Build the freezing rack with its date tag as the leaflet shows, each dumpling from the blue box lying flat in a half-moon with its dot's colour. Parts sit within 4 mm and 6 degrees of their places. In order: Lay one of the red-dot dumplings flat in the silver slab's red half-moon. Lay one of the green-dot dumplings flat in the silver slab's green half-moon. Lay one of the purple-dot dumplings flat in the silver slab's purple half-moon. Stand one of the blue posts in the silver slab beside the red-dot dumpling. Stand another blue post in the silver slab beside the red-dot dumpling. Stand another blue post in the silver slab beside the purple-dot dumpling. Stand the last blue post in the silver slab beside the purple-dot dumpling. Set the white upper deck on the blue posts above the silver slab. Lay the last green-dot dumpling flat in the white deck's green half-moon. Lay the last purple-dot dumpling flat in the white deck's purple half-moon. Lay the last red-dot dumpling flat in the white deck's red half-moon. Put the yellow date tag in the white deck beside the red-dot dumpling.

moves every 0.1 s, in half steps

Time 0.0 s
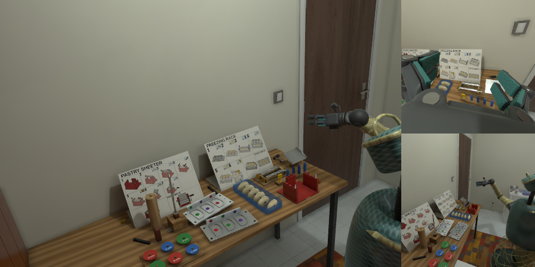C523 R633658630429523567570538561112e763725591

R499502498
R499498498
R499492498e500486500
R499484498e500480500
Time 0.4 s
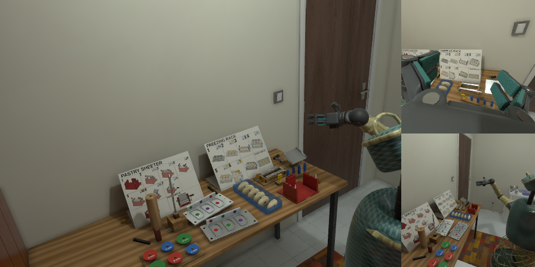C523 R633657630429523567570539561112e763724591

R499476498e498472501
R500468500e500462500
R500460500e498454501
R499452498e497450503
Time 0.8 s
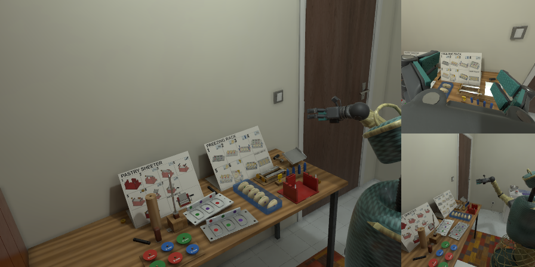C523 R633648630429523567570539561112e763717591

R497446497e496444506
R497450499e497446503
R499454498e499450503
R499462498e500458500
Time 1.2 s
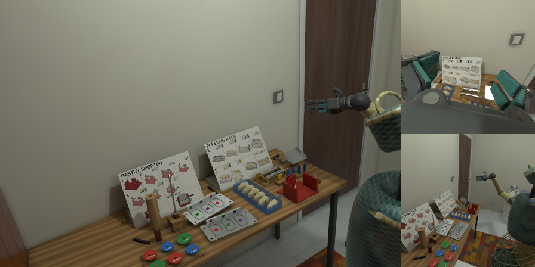C523 R633637630429523567570539561112e762706592

R499460498e498456501
R499456498e498452501
R499456498e500452500
R499458498e500452500
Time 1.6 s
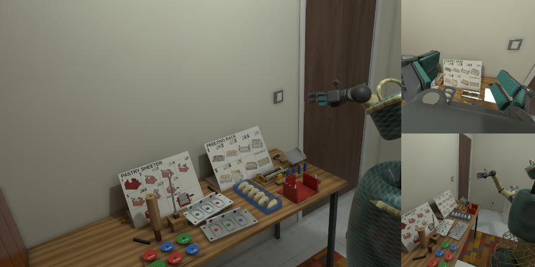C523 R633628630429523567570539561112e762696592

R499458498e499454503
R497468499e498462501
R497462499e498458501
R499456498e498452501
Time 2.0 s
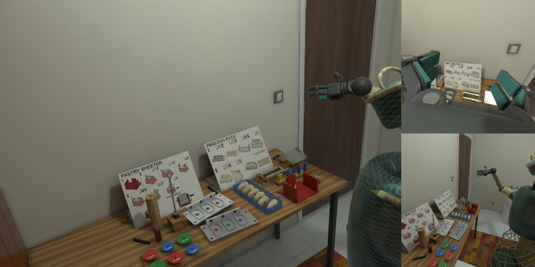C523 R633619630429523567570539561112e762687592

R499456498e500452500
R499458498e500454500
R499456498e499452503
R499464498e500460500
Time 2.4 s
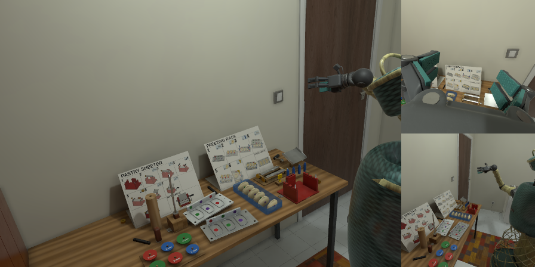C523 R633609630429523567570539561112e762677592

R499464498e500458500
R499462498e498458501
R497458499e499454503
R497460499e499456503
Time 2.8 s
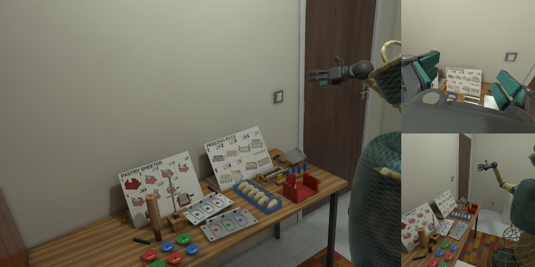C523 R633599630429523567570539561112e762669592

R499468498e500462500
R499466498e500462500
R499464498e500458500
R499468498e500464500
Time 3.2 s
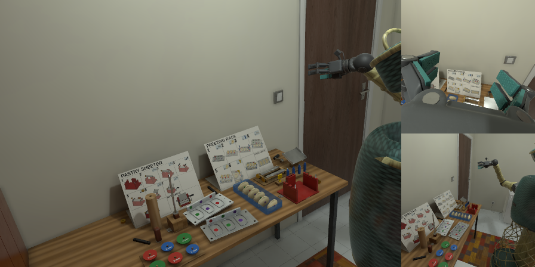C523 R633592630429523567570538561112e762660592

R499476498e499470498
R499484498e499476498
R499494498
hold
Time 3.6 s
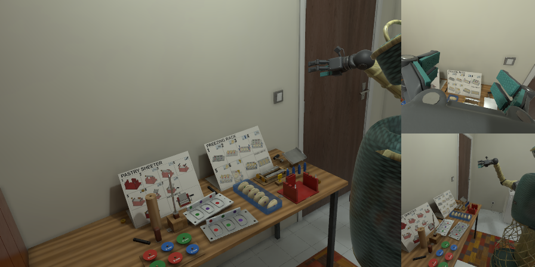C523 R633589630429523567570538561112e763656591

hold
hold
hold
B502500497
B508500487
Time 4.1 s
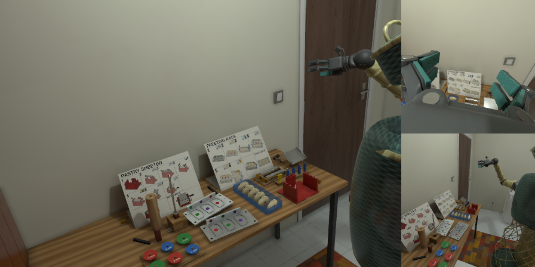C523 R633589630429523567570538560112e763656591

B517500471
R499502503 B526499455
R501502502 B533498443
R503502501 B538498436
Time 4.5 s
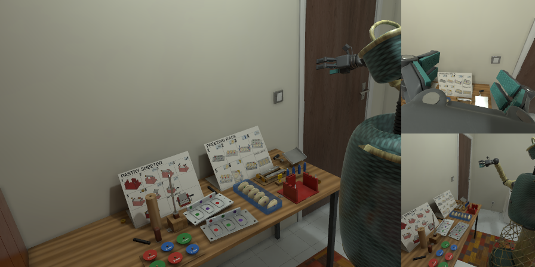C523 R646589637437523574576538553112e773657583

R502502499 B540498435
B538498438
B532498446
R499500496 B525499458
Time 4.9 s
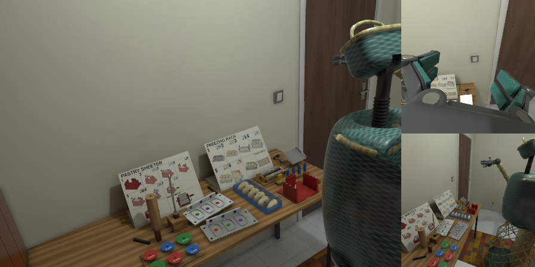C523 R675589648454523585585539536112e786657569

B516499475
hold
R490498497
R492498495
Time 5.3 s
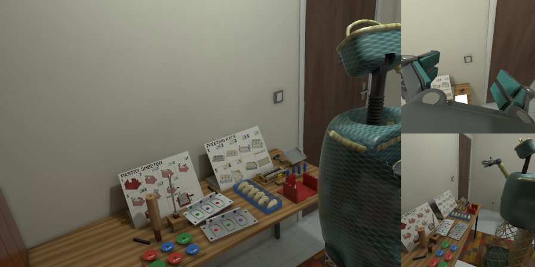C523 R682589650457523587586539532112e789656567

hold
hold
hold
hold
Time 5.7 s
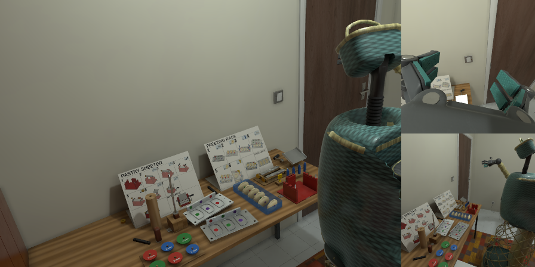C523 R681589649457523587587538532112e789656567

hold
R497500499
hold
R489504500
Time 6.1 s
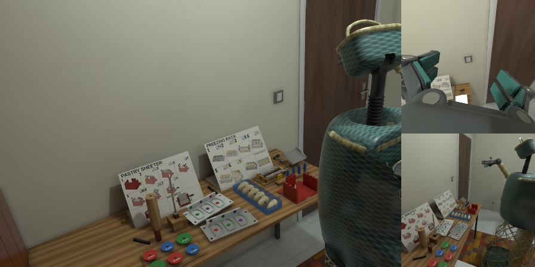C523 R681589649457523587587539532112e789656566

R470518505497504497500e499462509
R446534514492510497500e499436520
R422546521490514495500
R408550522489514494500
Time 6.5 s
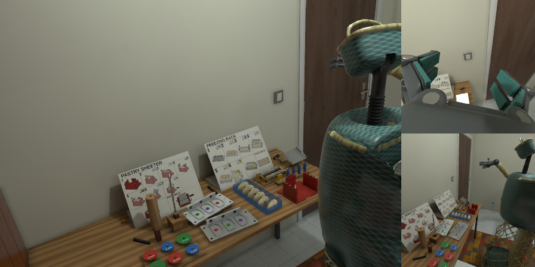C523 R671595652463528589589538524112e787644571

R403554522486514492500
R405554521486516492460
R405554521486516492460
R407554521487516494460
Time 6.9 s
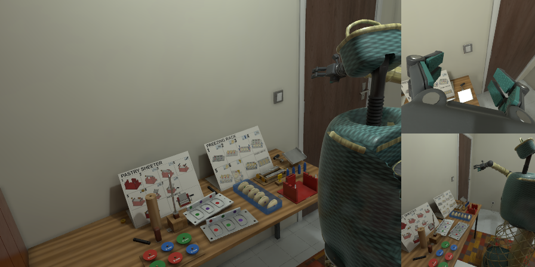C523 R650607657476539589593535510091e777620586

R409556520485516495460
R408556518485516495500
R405554515485516495500
R404554511483516496500e383426570
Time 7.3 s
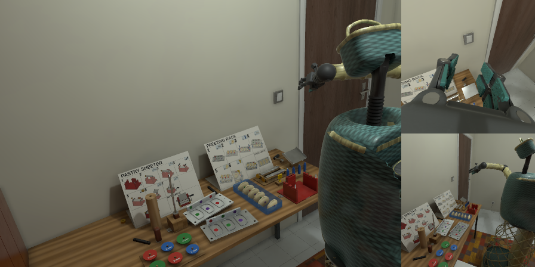C523 R632617661487548587594533497052e756598601

R406554511483516496500e378436566
R407558510483518496500
R408558505482518498500
R405558498482518498500
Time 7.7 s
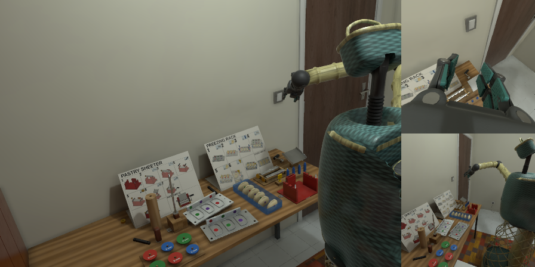C523 R609631664501561579593528477052e728586615

R407558493482520498500
R411560485480522499500
R413564475478522500500
R421566466477522502500
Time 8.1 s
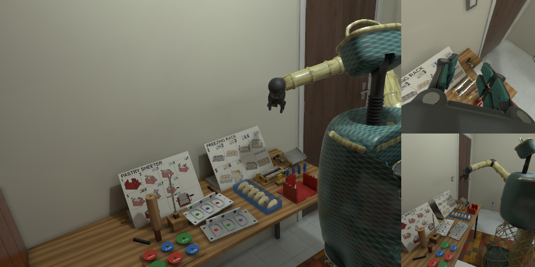C523 R589645661514572568588522458052e699582623

R431570454478522504500
R442576445478522504500e417530523
R451580440480520503500e431536522
R460584440482520505500
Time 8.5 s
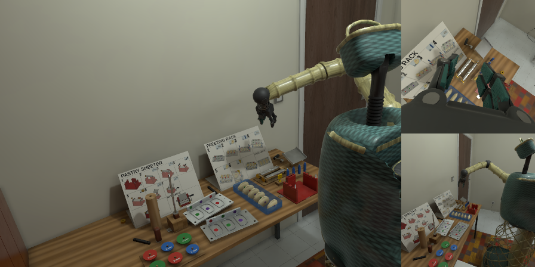C523 R577659651522581554580516443052e679588629

R466590445483520506500
R465594449483518506500
R464596456483516506500
R463598465485514506500e458562518
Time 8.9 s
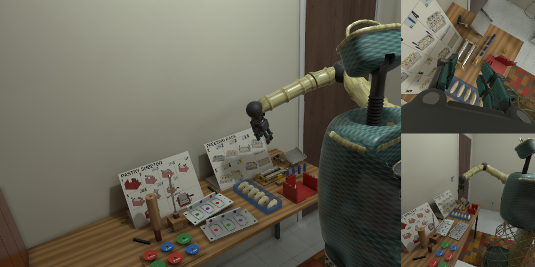C523 R569678639526588540571511430052e667598632

R463600469487514505500
R461602476488514507500
R457600482488512509500
R454600487490512508500
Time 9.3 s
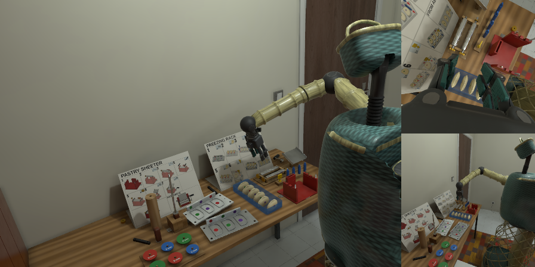C523 R559703633525593526561506421052e657612635

R453600490490512506500
R452600493490512506500e456576504
R452598497490512508500
R455592500492510507500
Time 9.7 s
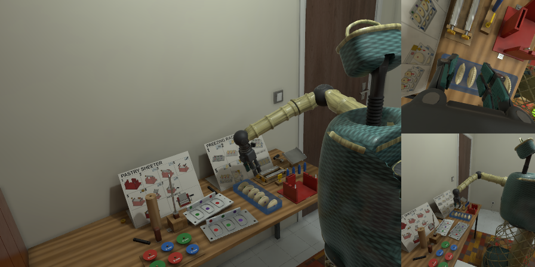C523 R550722631524595517554502416052e646628636

R464572501494508507500
R474548499496506506500
R489522500
R498506501
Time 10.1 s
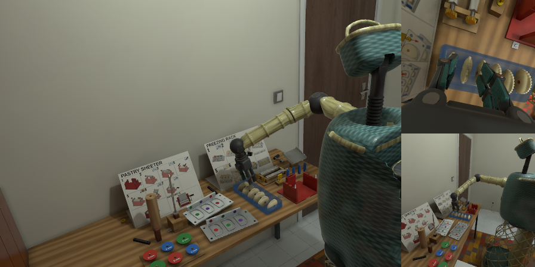C523 R543736631522597511548499412052e641636635

hold
hold
R503518497500500500480
R507534495
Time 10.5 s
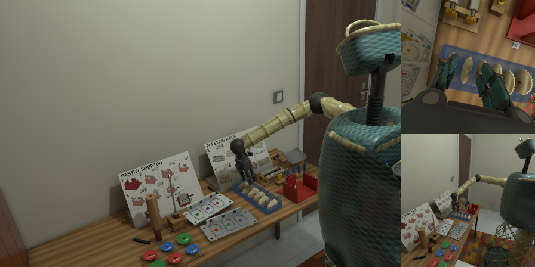C523 R543737631521597511549500413047e641637635

R507542497
R504542499
R502536499
R500524500
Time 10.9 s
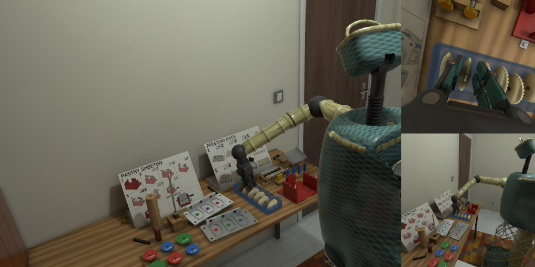C523 R544746631522597511549499413032e641641635

R499512498
R499506498
hold
R500502500500498500489
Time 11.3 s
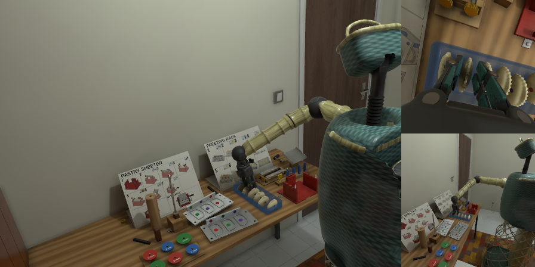C523 R544747631521597511549500413032e640642635

hold
hold
hold
hold
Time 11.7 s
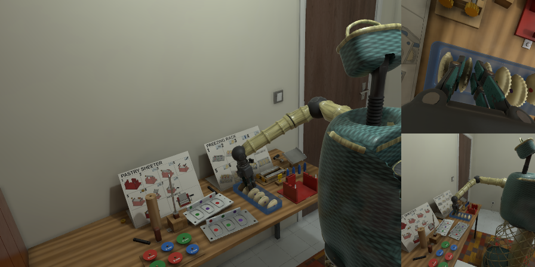C523 R544747631521597512549500413022e640642635

hold
R500500500
R500488500
R500474500
R499458498
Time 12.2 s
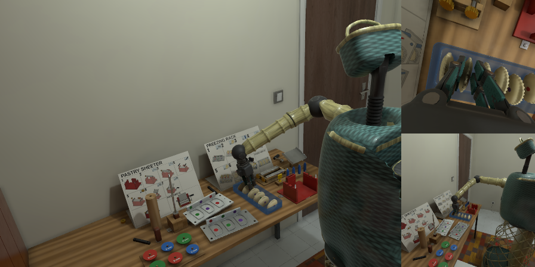C523 R544745631521597512549500413022e641640635

R499448498e514474503
R498446501
R501454502500502500500
R498472501
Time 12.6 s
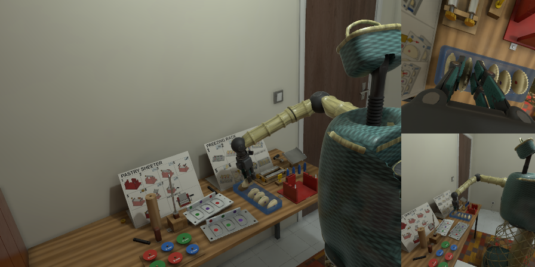C523 R544733631521597512549500413022e643635635

R499492498
hold
hold
hold
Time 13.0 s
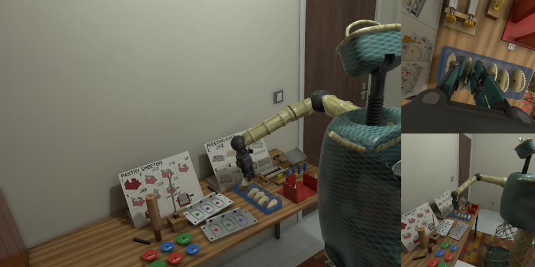C523 R544731631521597512549500413022e643634635

hold
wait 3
R493496492503492503500
R486490486508482505500
R480484482512474508500
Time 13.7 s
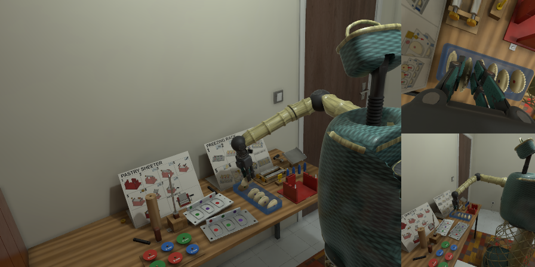C523 R543731630519597514552502415022e643632635

R476480477513470512500
R473478474514470514500
R472478472514468514500
R468480467514468514500
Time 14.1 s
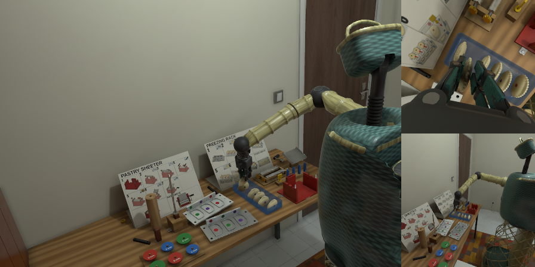C523 R537726624503596529571518432022e643627635

R465480464512468515500
R463482459512468515500
R459484456510468515500
R457486450508468516500
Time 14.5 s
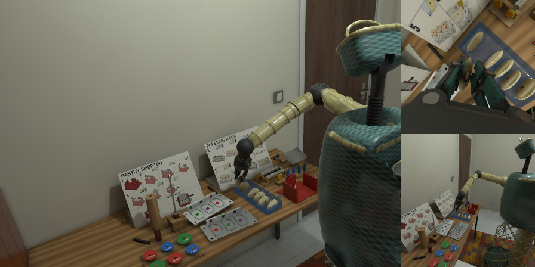C523 R529721615485592536583532453022e641624634

R453488445506468517500
R452492441507468519500
R450496438507468519500e487516499
R450500431505468518500
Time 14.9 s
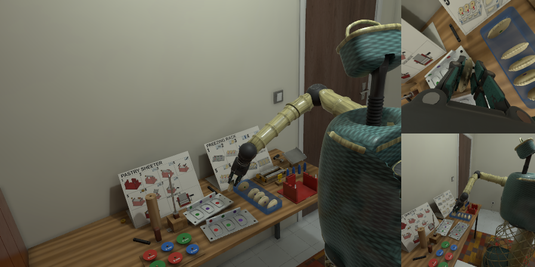C523 R518719602464587535586545477022e638625633

R448506430503468518500
R448512426502468521500
R450518425500468522500
R452524424499468520500
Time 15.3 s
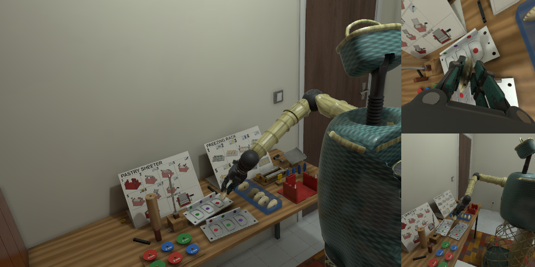C523 R507721586445580525582557498022e632632632

R454530424499468520500
R455538423497468520500
R459544426495468521500
R464548428495468519500
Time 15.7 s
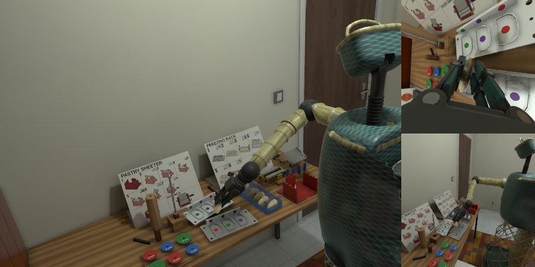C523 R497728569430571509571568516022e628645631

R468550433495468519500e490564491
R475542447495476515500e495556491
R484530463497482510500e497544493
R492516479498490507500e501522497
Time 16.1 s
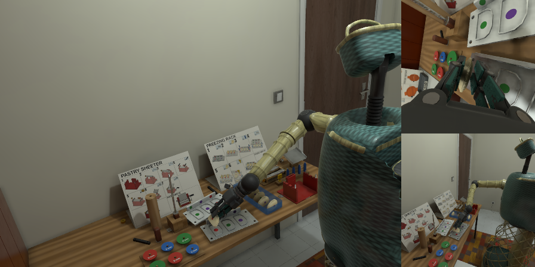C523 R492736557423563493560576526022e626657628

R498508494e502510499
Re503500501
hold
R498504501
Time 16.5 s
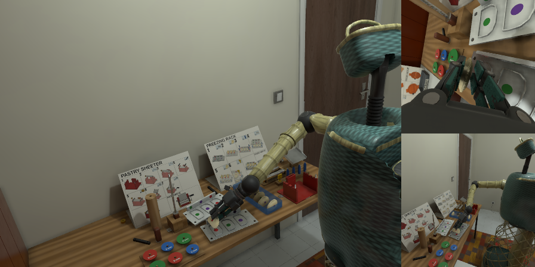C523 R492737556422562492558577527022e626659628

R498518501
R498530501
R499534503
R499532503
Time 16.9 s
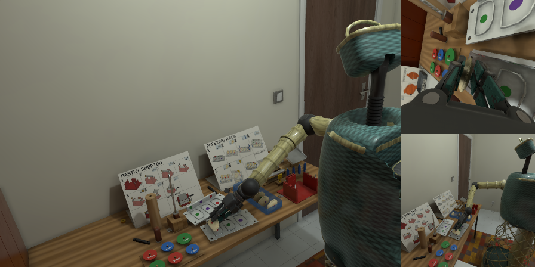C523 R491742557422562492558577526022e626663628

R500528500
R500520500
hold
R499506498
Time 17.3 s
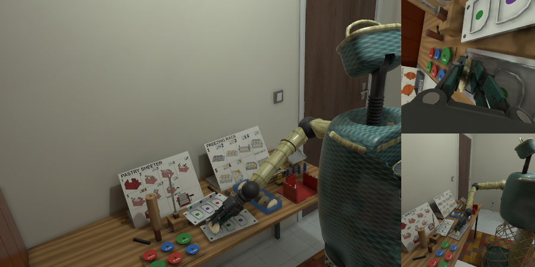C523 R491746557422562492558577526022e626666627

hold
hold
R497506499499500498510
hold
hold
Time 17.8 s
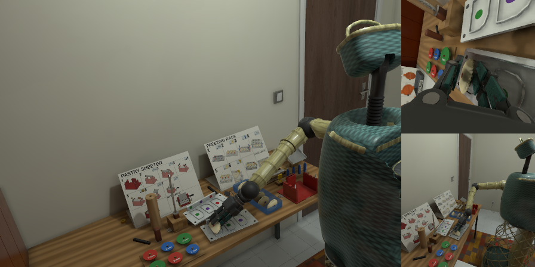C523 R491746557422563492559576526032e626666627

hold
R507498502
R517496504
R525496510
